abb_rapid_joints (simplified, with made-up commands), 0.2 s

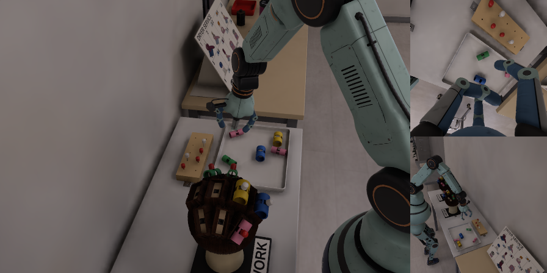R joints 46 31 108 19 31 25, 372 -354 143, 17 -3 -98, 7 -100 4, 58, tips 0 29 102, 35 21 146, -36 20 146. Torso joints 307. Base. Camera 223 491 867, 21 -73 -65, -97 -23 -5
MoveAbsJ [45.7,31.1,107.5,19.3,30.5,24.6], v10, fine, tool0;
g_MoveTo 57.8;
Set_thumb [0.0,28.6,101.6];
Set_index [35.3,20.9,146.2];
Set_middle [-35.7,20.3,146.5];
Set_torso [307.4];
Set_base [0.0,0.0,0.0];

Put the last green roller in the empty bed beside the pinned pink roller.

MoveAbsJ [47.9,35.1,103.3,24.4,34.8,26.1], v150, fine, tool0;
g_MoveTo 57.9;
Set_thumb [0.0,28.6,102.8];
Set_index [34.7,20.5,146.2];
Set_middle [-35.7,20.4,146.5];
Set_base [0.0,-0.1,0.0];
